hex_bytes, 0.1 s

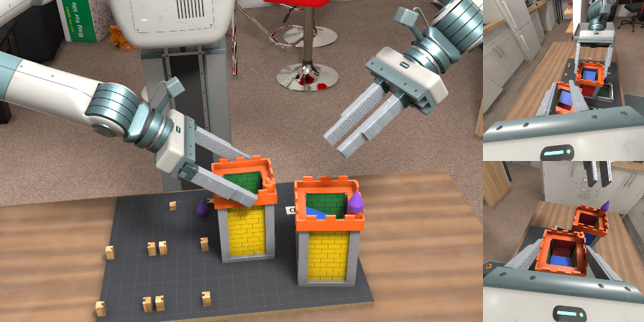R -22 586 788, 79 61 7, 8 0 -100, 106. L 132 484 736, -74 58 -34, -42 0 91, 30. Camera 753, -3 57 82, 100 5 0

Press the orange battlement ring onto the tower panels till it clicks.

8257F77DE8008008003F5801800801800800800C44
